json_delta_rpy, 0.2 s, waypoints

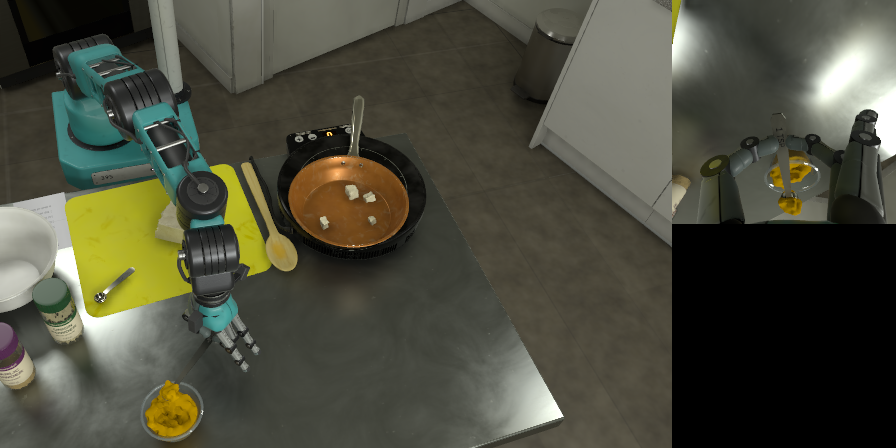R 675 118 981, 9 -7 -99, 73 69 2, 6, tips 0 -13 108, 19 77 116, 0 8 109, -19 80 114. Camera 1239 61 2001, -57 26 -78, 32 94 9

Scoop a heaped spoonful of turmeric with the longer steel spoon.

{"arm": {"position": {"x": -13.4, "y": 22.6, "z": 9.4}, "rotation": {"roll": 0.2, "pitch": 0.4, "yaw": -1.7}, "grip": 0.00, "thumb": {"thumb_x": 0.0, "thumb_y": 2.2, "thumb_z": -1.2}, "index": {"index_x": 0.0, "index_y": 3.4, "index_z": -2.7}, "middle": {"middle_x": 0.0, "middle_y": -2.9, "middle_z": -1.8}, "ring": {"ring_x": 0.0, "ring_y": 0.5, "ring_z": -0.8}}}
